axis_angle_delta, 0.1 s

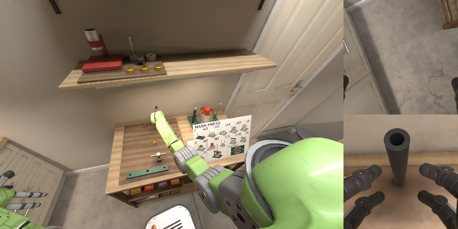R 753 -147 960, 66 -11 -74, -16 -99 0, 42, tips 18 -29 146, 18 29 146, -18 29 146, -18 -28 146. L 421 540 1076, 27 6 -96, -49 -85 -19, 126, tips 18 74 147, 18 -74 147, -18 -74 147, -18 74 147. Base. Head -21 46. Camera 108 -27 1676, 65 -25 -72, -36 -93 0

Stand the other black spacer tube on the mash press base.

right position: 0.9 -0.1 -1.1; rotation: 0.32 -0.61 0.73 0.1; gripper: 4.3; thumb: 0.0 -0.1 0.0; index: 0.0 0.1 0.0; middle: 0.0 0.0 0.0; ring: 0.0 0.0 0.0
left position: 0.1 0.0 0.0
base: 0.0 0.0 0.0
